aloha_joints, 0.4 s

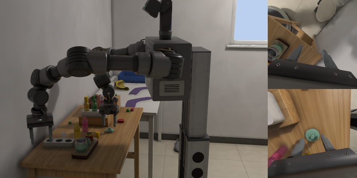R joints 82 31 -122 127 -64 -26 108, 342 -223 46, 0 0 -100, -96 27 0, 57. L joints 98 14 -127 65 -61 21 69, 641 220 152, 0 0 -100, 97 25 0, 68. Torso joints 826. Camera 309 1539 733, -6 -96 -26, -100 7 0
[1.713, 0.244, -2.209, 1.137, -1.063, 0.367, 1.198, 0.61, 1.431, 0.537, -2.124, 2.220, -1.115, -0.460, 1.882, 0.52, 0.826]

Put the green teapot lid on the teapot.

[1.713, 0.244, -2.209, 1.137, -1.063, 0.367, 1.198, 0.61, 1.383, 0.538, -2.127, 2.171, -1.089, -0.487, 1.829, 0.30, 0.826]
